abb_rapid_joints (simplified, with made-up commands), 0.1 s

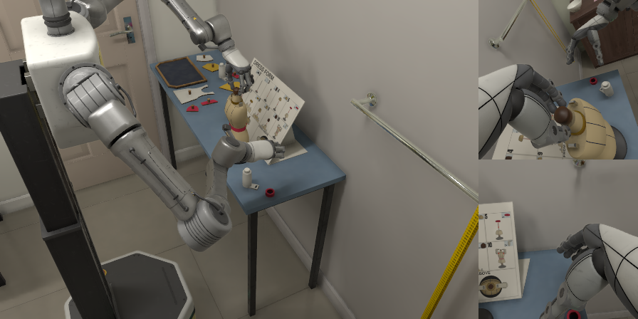R joints 25 47 -66 112 -18 -50 128, 593 -123 988, 34 56 -76, 92 -36 15, 100, tips 9 -7 134, 24 109 135, 7 109 135, -11 110 131. L joints 87 61 -101 117 79 -27 12, 602 115 1118, -1 1 -100, -41 91 1, 30, tips 15 -28 134, 26 -74 136, 7 -73 135, -11 -44 71. Torso joints 911. Base. Camera 45 -1137 1916, 31 70 -64, 91 -42 -1
T_ROB_R: MoveAbsJ [24.8,47.4,-65.8,111.7,-18.4,-50.5,127.5], v10, fine, tool0;
T_ROB_R: g_MoveTo 99.9;
T_ROB_R: Set_thumb [9.2,-7.0,133.9];
T_ROB_R: Set_index [24.5,109.3,135.3];
T_ROB_R: Set_middle [7.0,109.0,135.3];
T_ROB_R: Set_ring [-11.3,109.8,131.4];
T_ROB_L: MoveAbsJ [86.6,61.4,-100.8,117.1,79.1,-26.9,12.3], v10, fine, tool0;
T_ROB_L: g_MoveTo 29.7;
T_ROB_L: Set_thumb [14.8,-27.6,134.2];
T_ROB_L: Set_index [26.2,-73.7,135.9];
T_ROB_L: Set_middle [6.5,-73.4,135.2];
T_ROB_L: Set_ring [-11.1,-43.7,70.8];
Set_torso [910.7];
Set_base [0.0,0.0,0.0];

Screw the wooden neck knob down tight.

T_ROB_R: MoveAbsJ [24.8,47.3,-65.8,111.6,-18.4,-50.3,127.5], v10, fine, tool0;
T_ROB_R: Set_middle [6.9,109.1,135.3];
T_ROB_R: Set_ring [-11.3,109.9,131.4];
T_ROB_L: MoveAbsJ [77.7,62.3,-94.1,122.0,50.3,-37.8,48.7], v400, fine, tool0;
T_ROB_L: g_MoveTo 29.2;
T_ROB_L: Set_thumb [14.8,-27.0,134.2];
T_ROB_L: Set_index [26.1,-73.5,135.9];
T_ROB_L: Set_middle [6.5,-73.4,135.1];
T_ROB_L: Set_ring [-11.1,-43.8,70.3];
Set_base [0.0,0.1,0.0];
